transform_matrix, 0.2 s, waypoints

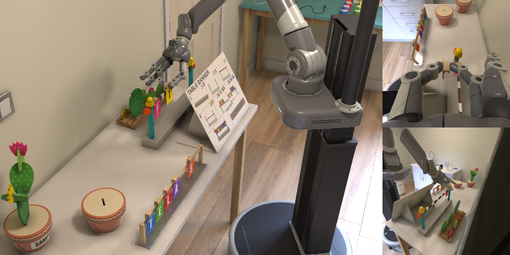R 567 -163 1075, 37 67 -64, 85 -52 -5, 9, tips 0 -17 175, 30 102 174, 0 15 177, -30 101 174. Base. Camera 663 1531 2001, -9 -82 -56, -99 11 1
matrix: 0.368 0.851 0.374 0.567 0.527 -0.522 0.670 -0.163 0.766 -0.050 -0.641 1.075; gripper: 0.009; thumb: 0.000 -0.017 0.175; index: 0.030 0.102 0.174; middle: 0.000 0.015 0.177; ring: -0.030 0.101 0.174
base: 0.000 0.000 0.000

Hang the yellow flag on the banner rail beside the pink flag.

matrix: 0.368 0.849 0.380 0.576 0.528 -0.527 0.666 -0.203 0.766 -0.045 -0.642 1.048; gripper: 0.000; thumb: 0.000 -0.001 0.168; index: 0.030 0.108 0.169; middle: 0.000 -0.012 0.164
